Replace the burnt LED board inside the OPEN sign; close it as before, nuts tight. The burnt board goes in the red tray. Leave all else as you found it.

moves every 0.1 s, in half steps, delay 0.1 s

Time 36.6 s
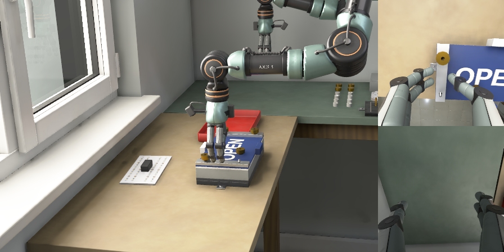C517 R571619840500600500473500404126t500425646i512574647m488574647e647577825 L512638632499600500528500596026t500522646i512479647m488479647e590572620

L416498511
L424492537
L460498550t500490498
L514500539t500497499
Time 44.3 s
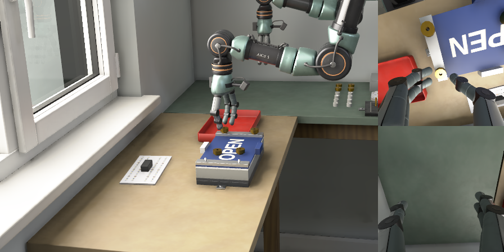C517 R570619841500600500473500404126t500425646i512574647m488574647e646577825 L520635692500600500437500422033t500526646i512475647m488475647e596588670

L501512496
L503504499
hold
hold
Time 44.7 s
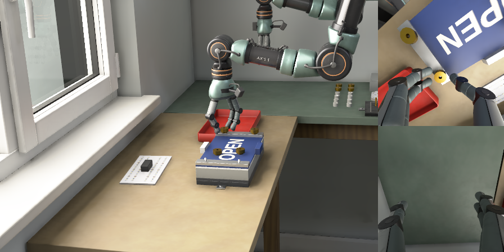C517 R570619841500600500473500404126t500425646i512574647m488574647e647577825 L520638692500600500419500441033t500526646i512475647m488475647e597588670

hold
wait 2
L501498496
hold
hold
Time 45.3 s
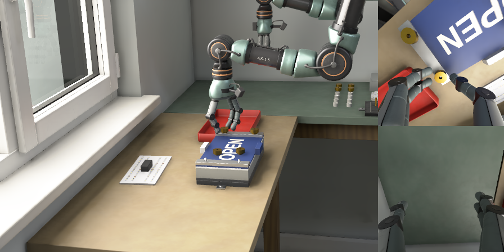C517 R570619841500600500473500404126t500425646i512574647m488574647e646577825 L520638692500600500420500440033t500526646i512475647m488475647e597588670

hold
Lt500495500i500506500m500505500
L503498499502498501500
Lt500495500m500505500
L501498496500498500500t500495500i500506500m500505500
L501498496500496500500t500495500i500506500m500505500
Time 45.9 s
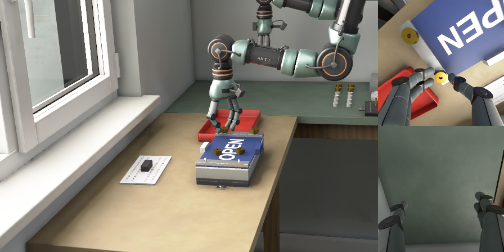C517 R570619841500600500473500404126t500425646i512574647m488574647e646577825 L520638692500600500420500440024t500521646i512480647m488480647e597589670

L501498498500488500500t500494500i500506500m500505500
L503500499500452500500t500500499i500506500m500502500
L503500499500412500500t500495498i500503499m500503499
L503498499500396500500t500488495i500508497m500509497
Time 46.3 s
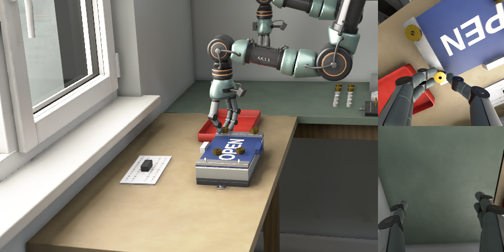C517 R570619841500600500473500404126t500425646i512574647m488574647e646577825 L521638692500600500438500421017t500519646i512486647m488482647e597589670

L500498500500390500500t500480492i500511494m500515494
L498498499502388501500i500513494m500516493
L498498499502388501500t500484494i500510496m500513495
L498498499500390500500t500483492i500511495m500514494
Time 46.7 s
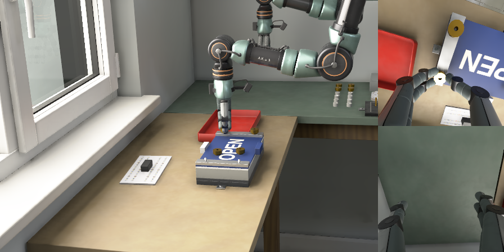C517 R570619841500600500473500404126t500425646i512574647m488574647e646577825 L521639692500600500506500400014t500516645i512487646m488483646e597589670

L496498499500390500500t500481491i500513495m500516494
L497498497500388500500t500480490i500514494m500517493
L498496495500388500500
L498498495500390500500
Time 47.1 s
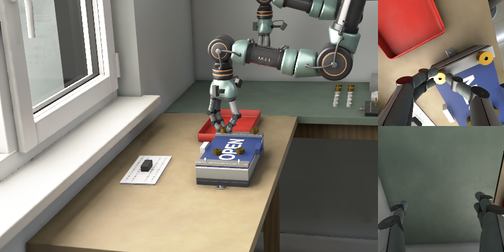C517 R570619841500600500473500404126t500425646i512574647m488574647e646577825 L521639692501600500578500437013t500516645i512487646m488484646e597588670

L498498495499388502500
L498496493499390502500
L498498493500390500500
L499498491500388500500
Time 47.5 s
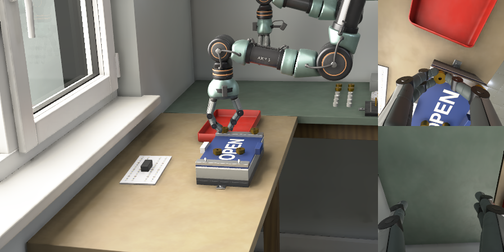C517 R570620841500600500473500404126t500425646i512574647m488574647e646577825 L521638693500600500599500514013t500516645i512487646m488484646e597589670

L501498492500390500500
L501498492500388500500
L503498491500396500500
L503498491500434500500
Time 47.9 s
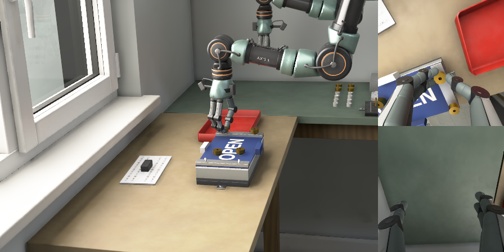C517 R570620841500600500473500404126t500425646i512574647m488574647e647577825 L520638693500600501556500583013t500516645i512488646m488484646e597588670

L505498493498478499500
L505498493
hold
L503498497500500500500
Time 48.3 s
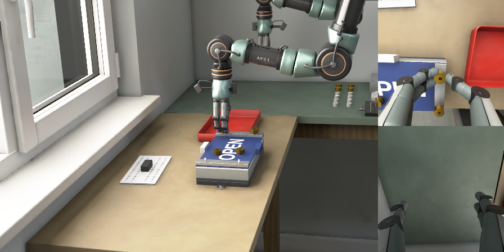C517 R570620841500600500473500404126t500425646i512574647m488574647e647577825 L520638693500600500529500596013t500517645i512488646m488484646e597588670

hold
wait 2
L503498499500500500500
hold
hold
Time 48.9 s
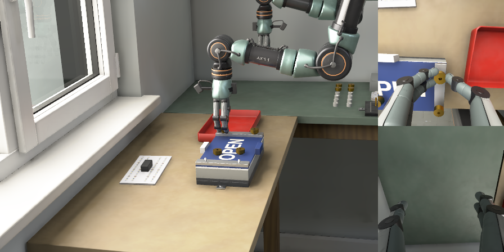C517 R570619841500600500473500404126t500425646i512574647m488574647e647577825 L520638693500600500529500596013t500516645i512488646m488484646e597588671

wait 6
L504498495t500489496i500507498m500510497
L505498493t500499500i500501500m500501500
L505498493500498500500t500501500i500499500m500499500
L511498491t500502500i500497500m500497500
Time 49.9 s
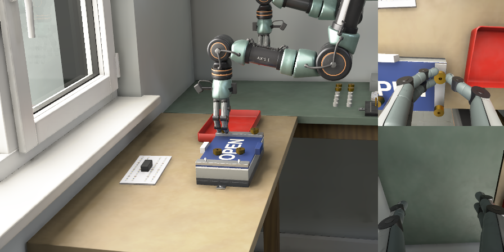C517 R570619841500600500473500404126t500425646i512574647m488574647e647577825 L520638693499600500529500596015t500517645i512487646m488484646e597588670

L539498484501498498500t500503499i500496499m500496499
L564498475m500496500
L536498474i500500499m500498500
L483498477i500497500
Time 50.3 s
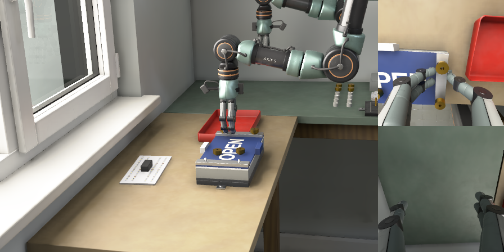C517 R570620841500600500473500404126t500425646i512574647m488574647e647577825 L527638690500600501528499596022t500521645i512483646m488480646e603590667

L434500494i500496501
L411500512t500501501m500499501
L419496538m500499500
L456498546t500490498
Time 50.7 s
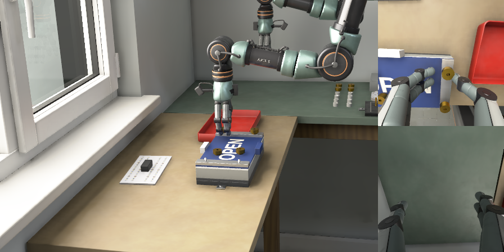C517 R571619841500600500473500404126t500425646i512574647m488574647e646577825 L518638689501600501528499596034t500531647i512480646m488479646e593588667

L512498538t500496499i500499500
L557496513t500499500
L587496494
L596498485
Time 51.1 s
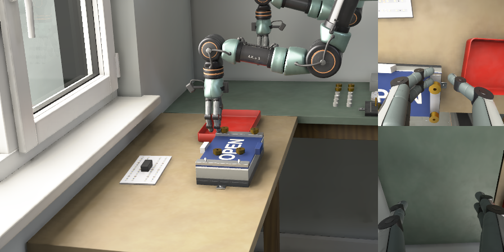C517 R569620841501600500473500404126t500425646i512574647m488574647e647577825 L516638696500600500528500596028t500522645i512479647m488475647e593587674

L567500470m500509499
L528500461i500511498
L485500463i500504499m500501500
L459502473i500501500
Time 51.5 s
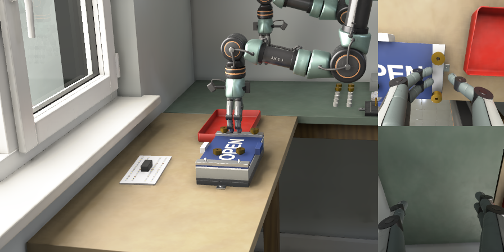C517 R571619841500600500473500404126t500425646i512574647m488574647e647577825 L530638690500600500528500596027t500522646i512477647m488479647e605590668

L431500491
L418498512
L424492535t500496499
L458498547t500490498
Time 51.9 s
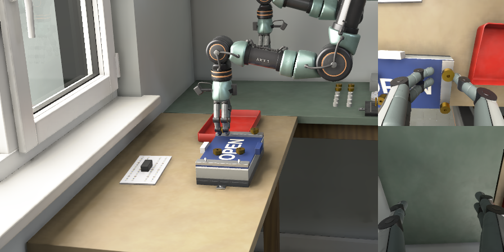C517 R571619841500600500473500404126t500425646i512574647m488574647e646577825 L518638689501600501528499596035t500531647i512479647m488479647e593588667

L512500538
L556496515t500499500
L586496496499500502500
L596500485
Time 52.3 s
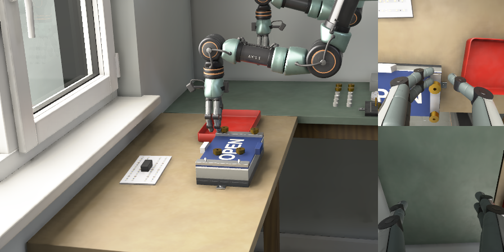C517 R569620841501600500473500404126t500425646i512574647m488574647e646577825 L516638696500600500528500596028t500522646i512479647m488474648e593587674

L567500470m500510498
L526500460i500511498m500504500
L486498461i500504499m500501500
L460500474i500501500
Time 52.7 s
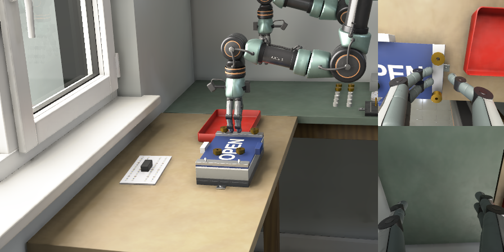C517 R571619841500600500473500404126t500425646i512574647m488574647e647577825 L530638690499600500528500596027t500522646i512477647m488479646e605590668

L431500491
L418498512
L424494535t500496499
L458500547t500490498
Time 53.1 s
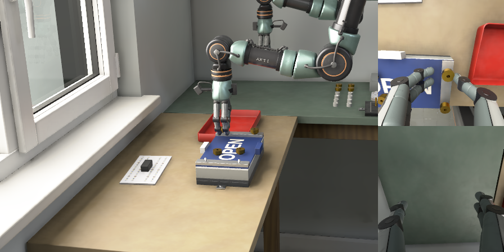C517 R571619841500600500473500404126t500425646i512574647m488574647e646577825 L517638689501600501528499596035t500531647i512479647m488479647e593588667

L510500537t500497499
L557496513
L587496494
L596498485
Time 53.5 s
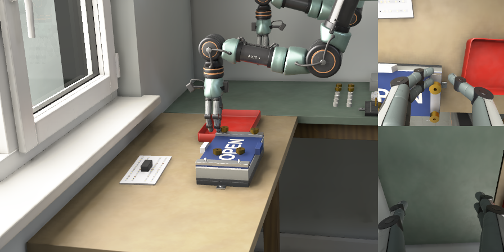C517 R569620841501600500473500404126t500425646i512574647m488574647e646577825 L516638696500600500528500596028t500522645i512479647m488475648e593587674

L569498471m500509498
L530500462i500510497m500503499
L485500463i500504499
L459502473
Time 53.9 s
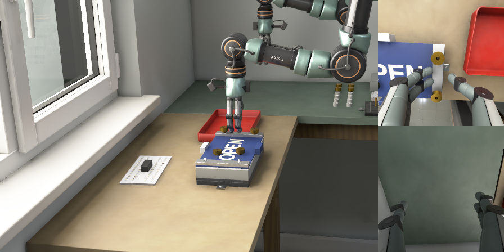C517 R571619841500600500473500404126t500425646i512574647m488574647e647577825 L530637690499600500528500596027t500522645i512477647m488479646e605590669

L431500491
L416498509
L422494535
L454498548t500489498i500499500
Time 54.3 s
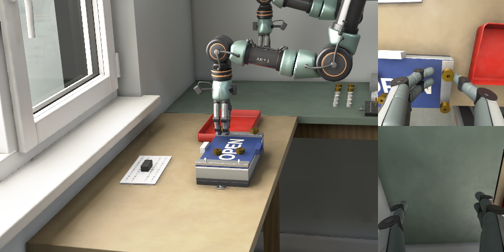C517 R571619841500600500473500404126t500425646i512574647m488574647e646577825 L518638689501600501528499596035t500532647i512479647m488479646e593588667

L483498536t500497499
L501496511
hold
L505498498
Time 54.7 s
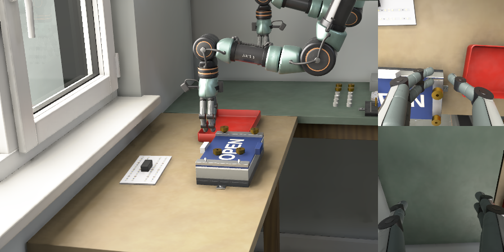C517 R570620841500600500473500404126t500425646i512574647m488574647e646577825 L511638696500600500528500596026t500522645i512478647m488479646e587585674

L504500499
L527500501
L557500501
L582500495
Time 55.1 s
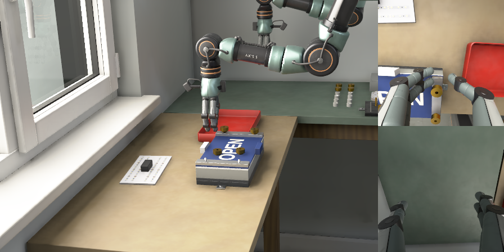C517 R570619841500600500473500404126t500425646i512574647m488574647e647577825 L514638696500600500528500596027t500522645i512478647m488479646e590586674

L596500487
L569498471i500502500m500510499
L533500461i500511498m500503499
L488500460i500505499m500501500
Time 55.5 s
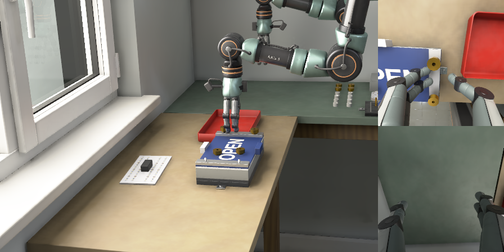C517 R570619840500600500473500404126t500425646i512574647m488574647e647577825 L529638693500600500528500596029t500522645i512474647m488478647e605590671

L459502473i500502500
L429500492
L416498511i500499500
L424494535
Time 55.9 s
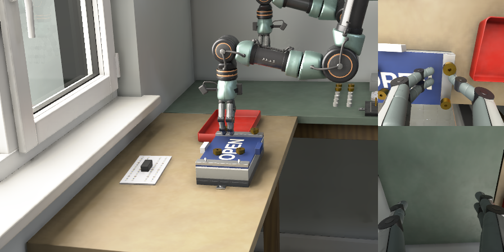C517 R570619841500600500473500404126t500425646i512574647m488574647e646577825 L522638688502600500528499596030t500527646i512479647m488479646e597589666

L460498548t500490499
L512498538t500497500
L557496513
L585498493
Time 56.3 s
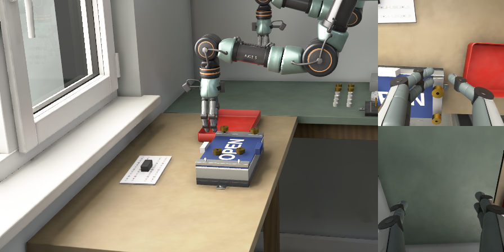C517 R569620841501600500473500404126t500425646i512574647m488574647e646577825 L513638696501600500528500596026t500522645i512478646m488479646e590586674

L596500485
L567500472i500502500m500509498
L526500462i500510498m500503499
L485500463i500504500m500501500
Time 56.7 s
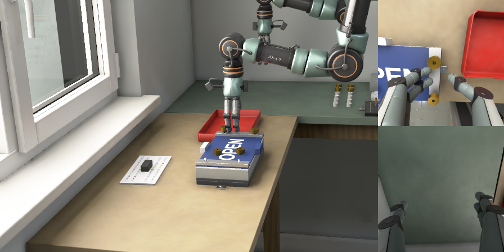C517 R571619840500600500473500404126t500425646i512574647m488574647e647577825 L529638693500600500528500596028t500522646i512475647m488478647e605590671

L459500471i500501500
L431500491
L418498512
L424494535
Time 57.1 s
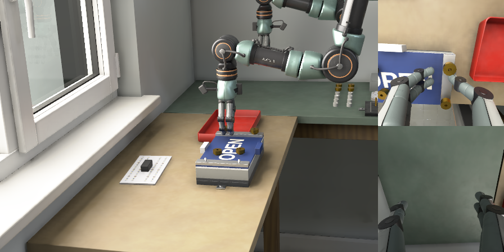C517 R570619841500600500473500404126t500425646i512574647m488574647e646577825 L522638688502600500528499596030t500526646i512479647m488479647e597589666

L465500547t500491498
L514498539t500497499
L555496513t500499500
L585498493
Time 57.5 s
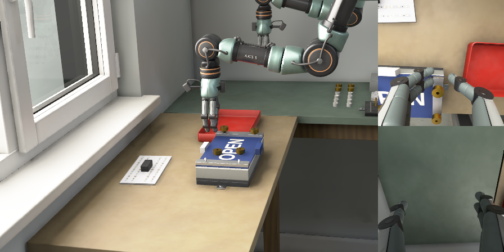C517 R569620841500600500473500404126t500425646i512574647m488574647e646577825 L513638696501600500528500596026t500522645i512479647m488479647e590586674

L596500487t500501500
L567500472m500508498
L521500465i500510498m500503499
L469500481i500504499m500501500
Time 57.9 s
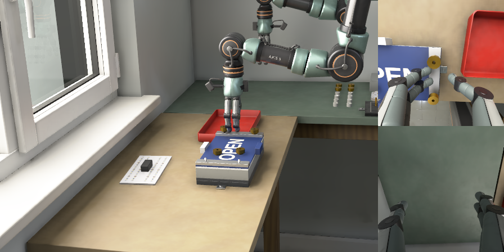C517 R571619840500600500473500404126t500425646i512574647m488574647e647577825 L529637693500600500528500596029t500523645i512476647m488478647e605590671

L437500506i500501500
L452498511m500499500
hold
hold
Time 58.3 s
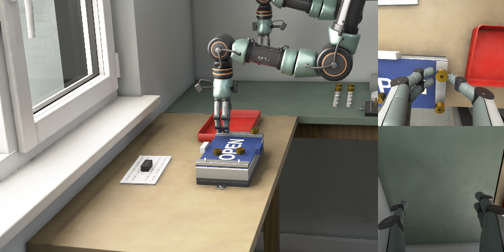C517 R570620841500600500473500404126t500425646i512574647m488574647e646577825 L520638692500600500528500596027t500523645i512479647m488479647e596588670

hold
L503498499
hold
L498502499t500495500i500506500m500505500
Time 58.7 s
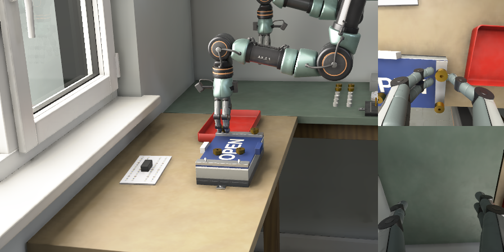C517 R571619841500600500473500404126t500425646i512574647m488574647e647577825 L521637692500600500528500596027t500523645i512479647m488478646e597588670

L498504499500498500500
L500502500500496500500
L501500498500496500500t500501500i500506500m500505500
L501500496502474501500i500506500m500505500
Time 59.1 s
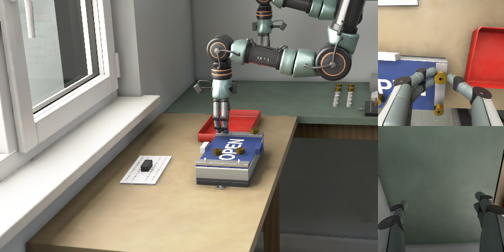C517 R570619841500600500473500404126t500425646i512574647m488574647e646577825 L520638692500600500526500596020t500520646i512483647m488482646e596588670

L501500496502434501500i500506500m500502500
L503500497500408500500t500499500i500501500
L503498499500400500500t500493498i500503498m500503499
L502494501500420500500t500488496i500506497m500507497
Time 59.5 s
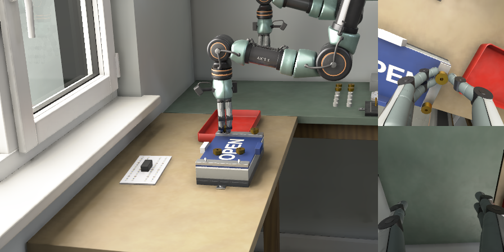C517 R570619841500600500473500404126t500425646i512574647m488574647e646577825 L520638692500600500475500597019t500522646i512487647m488484647e596588670

L503486499500462500500t500485495i500510496m500510497
L500478494500514500500t500487495i500510496m500510496
L500480487500566500500i500511496
L500486481500596500500m500510496
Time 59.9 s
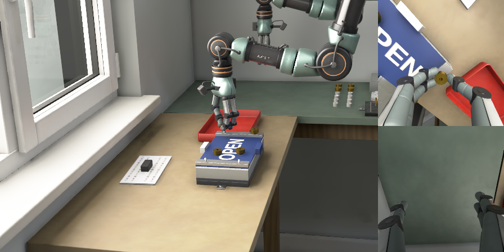C517 R570619841500600500473500404126t500425646i512574647m488574647e646577825 L520636692500600500456500590015t500519645i512487647m488485647e596588670

L501494473500606500500
L500498468500604500500
L500498464499602502500
L499498461499606502500
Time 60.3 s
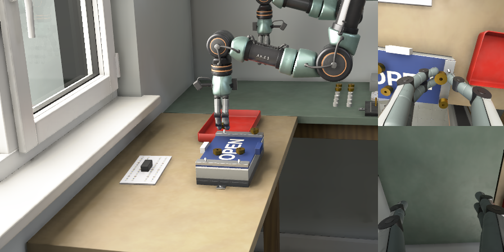C517 R570619841500600500473500404126t500425646i512574647m488574647e646577825 L520634686500600500538500593015t500519645i512487647m488485646e595588663

L500500462500606500500
L500498464500604500500
L498498468500604500500
L499504472500604500500
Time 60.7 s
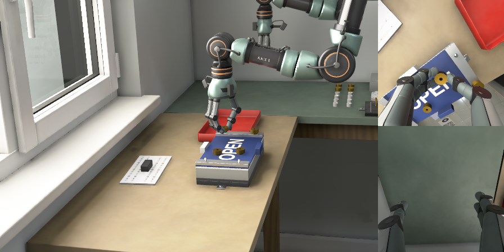C517 R570619841500600500473500404126t500425646i512574647m488574647e647577825 L519634679500600500588500547015t500519645i512487647m488485646e595588656

L502514477500604500500
L503520486500580500500
L502526494499540502500
L501524498
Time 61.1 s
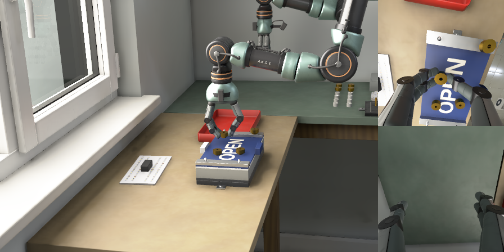C517 R570619841500600500473500404126t500425646i512574647m488574647e646577825 L519637674500600500597500477015t500519645i512487647m488485646e595587652

L503516499
L503506499
L503502499
hold
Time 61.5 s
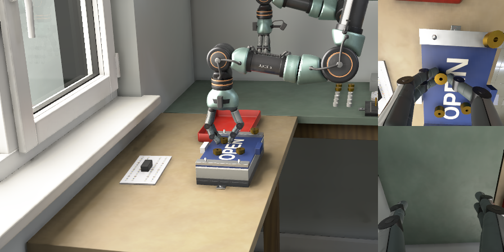C517 R570619841500600500473500404126t500425646i512574647m488574647e646577825 L519641674499600500596501472015t500519645i512488647m488485646e596587652

hold
Lt500494498i500505498m500505498
L503500499500502500500t500501500i500501500m500501500
L503500499500504500500t500501500i500498500m500498500
L503498499t500502500i500497500m500497500
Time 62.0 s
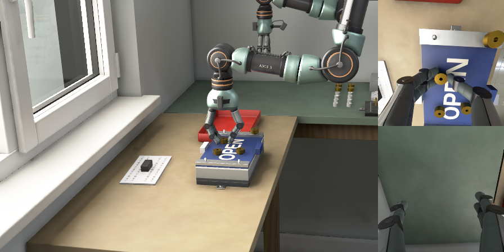C517 R570619841500600500473500404126t500425646i512574647m488574647e646577825 L519641674499600500596501472016t500520645i512487647m488485646e596587652

L503480499t500503500i500496500m500496500
L502462501500504500500t500507500i500489500m500492500
L511460506500538500500
L526472511500576500500t500502500
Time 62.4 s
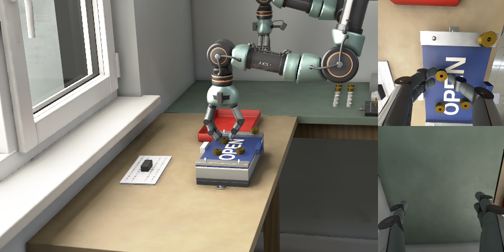C517 R570619841500600500473500404126t500425646i512574647m488574647e646577825 L519637674499600500595501470024t500523645i512483647m488481647e596587652

L538486518500594500500i500497500
L547494523500596500500
L552498527500598500500
L556500528497598501500
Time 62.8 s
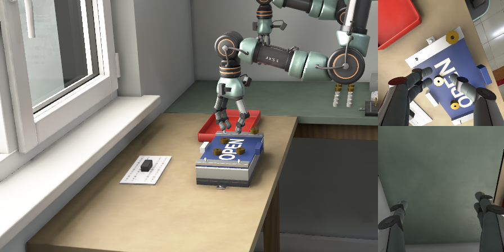C517 R570619841500600500473500404126t500425646i512574647m488574647e646577825 L526634678500600501558501419033t500526645i512475647m488476647e601589654

L554500527497598501500
L548500525500598500500
L540502520500598500500
L529508514500598500500
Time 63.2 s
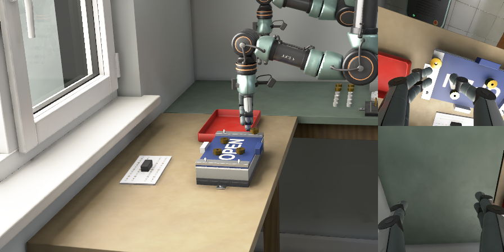C517 R570619841500600500473500404126t500425646i512574647m488574647e646577825 L538634684499600500487500401033t500525645i512475647m488475647e613591661

L517516506500598500500
L506520500500592500500
L501518498500556500500
L501512498500520500500
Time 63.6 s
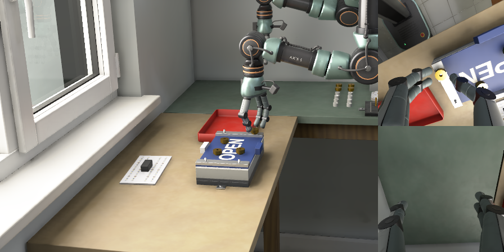C517 R570619841500600500473500404126t500425646i512574647m488574647e646577825 L542637686500600500425500434033t500525645i512475647m488475647e617591663

hold
hold
hold
L501498498500498500500t500496500i500506500m500505500
L501500498
